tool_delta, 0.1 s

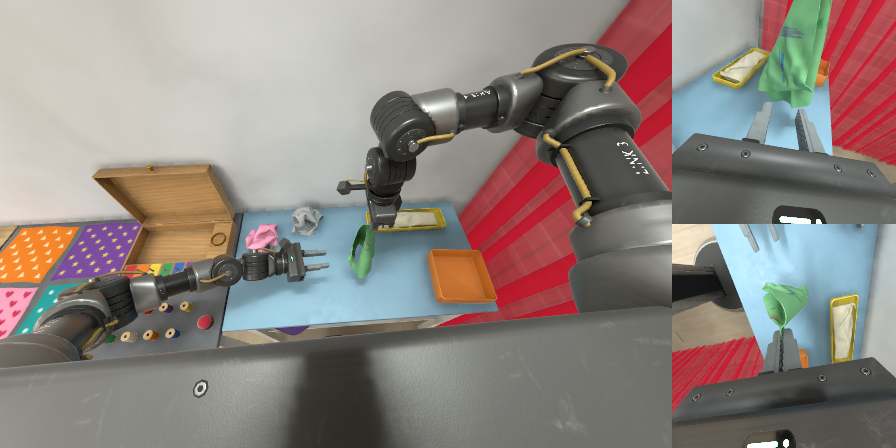R 100 498 319, 0 100 0, -8 0 100, 2. L -39 669 298, 92 31 24, 25 0 -97, 34. Base. Head -5 57. Camera 839, 0 84 54, 100 0 0

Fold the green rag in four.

R500500500500500500498 L499500494500500500500 B500500500 E501500
